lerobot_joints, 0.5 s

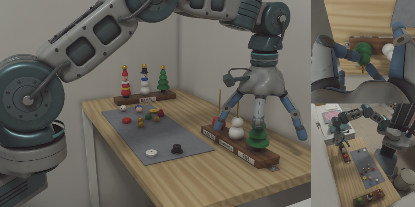R joints 86 -45 47 60 0 73 -46, 454 -492 78, 0 0 -100, 100 10 0, 24, tips 0 -21 127, 98 0 156, 0 22 128, -97 0 156. Torso joints 508. Camera -289 -586 370, 85 43 -30, 44 -90 -2
{"j1.pos": 85.8, "j2.pos": -45.3, "j3.pos": 47.5, "j4.pos": 59.9, "j5.pos": 0.3, "j6.pos": 72.6, "j7.pos": -46.4, "grip.pos": 15, "thumb_x.pos": 0.0, "thumb_y.pos": -21.2, "thumb_z.pos": 127.5, "index_x.pos": 97.6, "index_y.pos": 0.0, "index_z.pos": 155.8, "middle_x.pos": 0.0, "middle_y.pos": 21.5, "middle_z.pos": 127.6, "ring_x.pos": -97.2, "ring_y.pos": 0.0, "ring_z.pos": 156.2, "t1.pos": 508.0}

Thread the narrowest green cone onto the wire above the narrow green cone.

{"j1.pos": 85.8, "j2.pos": -45.4, "j3.pos": 47.4, "j4.pos": 60.0, "j5.pos": 0.2, "j6.pos": 72.4, "j7.pos": -46.3, "grip.pos": 19, "thumb_x.pos": 0.0, "thumb_y.pos": -25.2, "thumb_z.pos": 127.5, "index_x.pos": 117.2, "index_y.pos": 0.0, "index_z.pos": 144.1, "middle_x.pos": 0.0, "middle_y.pos": 25.4, "middle_z.pos": 127.6, "ring_x.pos": -115.8, "ring_y.pos": 0.0, "ring_z.pos": 145.5, "t1.pos": 508.0}
